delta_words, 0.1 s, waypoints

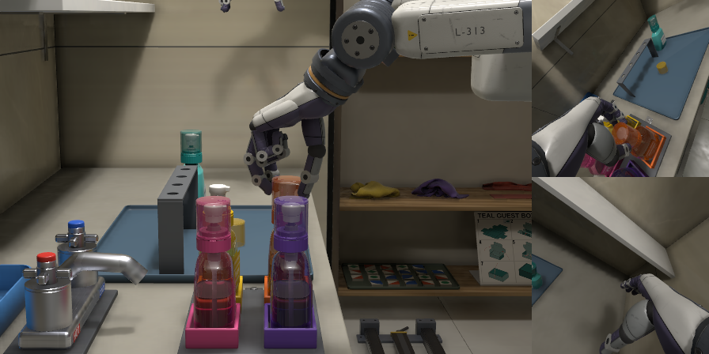R -28 -16 1771, 0 100 0, -99 0 17, 96, tips 15 -12 123, 21 106 124, 4 106 125, -13 107 122, -28 104 102. L 26 212 1030, -4 100 2, 85 4 -52, 30, tips 13 -22 124, 25 -66 125, 5 -67 124, -10 -43 56, -22 -42 51. Base. Camera 377, 0 19 98, 100 0 0

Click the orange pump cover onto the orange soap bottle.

R right 0t500500500 L up 1 tipaway 0 close 16t505462486i497518494m500516493r500500500l500500500 B500500500
